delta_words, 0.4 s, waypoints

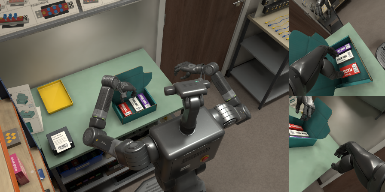R 238 1348 1232, -38 91 18, -81 -42 40, 28, tips 15 26 124, 21 68 125, 4 68 125, -13 69 122, -28 71 109. L -75 1370 1069, -3 100 -2, -80 -4 -60, 57, tips 15 -11 125, 24 -82 125, 6 -83 125, -10 -40 66, -21 -39 60. Base. Camera 2360, 1 78 62, 100 -2 0

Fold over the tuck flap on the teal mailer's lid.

R right 1t500500500i500500500m500500500r500499500l500501500 L right 7 away 4 cw 1 open 1i500500500m500500500r500500500l500500500 B501499510
